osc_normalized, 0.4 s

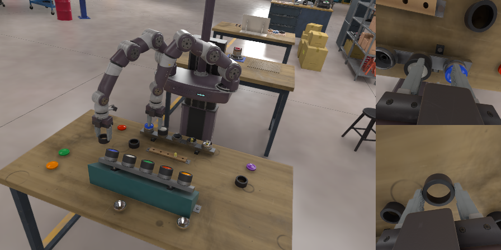R 484 -345 912, 0 1 -100, 0 -100 -1, 58. L 318 -129 953, 1 -1 -100, 0 -100 1, 52. Base. Camera 1459 394 1752, -82 -24 -53, -34 94 10

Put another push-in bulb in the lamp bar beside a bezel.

[0.002, 0.000, -0.001, 0.000, 0.000, 0.000, -0.03, 0.287, 0.491, -0.091, 0.003, 0.001, -0.001, 0.36, 0.000, 0.000, 0.000]
